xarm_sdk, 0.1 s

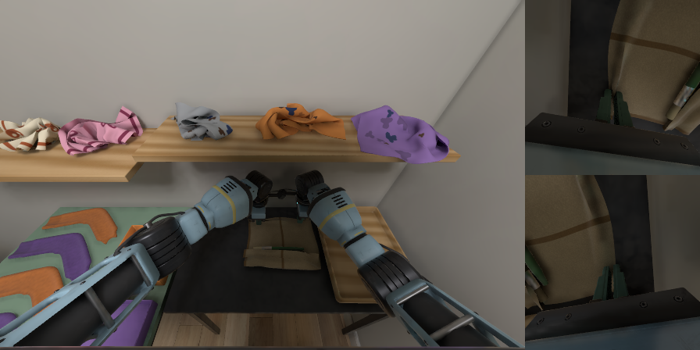R 574 -151 13, 0 0 -100, 100 -2 0, 6. L 567 15 13, 1 1 -100, -100 0 -1, 7. Base. Head 0 42. Camera 165 0 621, 74 0 -67, 0 -100 0
right.set_servo_cartesian([574.2, -151.2, 13.2, 179.9, -0.2, 89.0])
right.set_gripper_position(46)
left.set_servo_cartesian([567.4, 14.9, 13.2, -179.7, 0.4, -89.7])
left.set_gripper_position(56)
base.move(0.0, 0.0, 0.0)
head.move(0.0, 42.0)

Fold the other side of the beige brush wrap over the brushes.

right.set_servo_cartesian([574.1, -151.8, 10.2, 180.0, -0.1, 89.0])
right.set_gripper_position(57)
left.set_servo_cartesian([566.8, 15.7, 10.1, -180.0, 0.5, -89.7])
left.set_gripper_position(59)
base.move(-0.1, 0.0, 0.0)
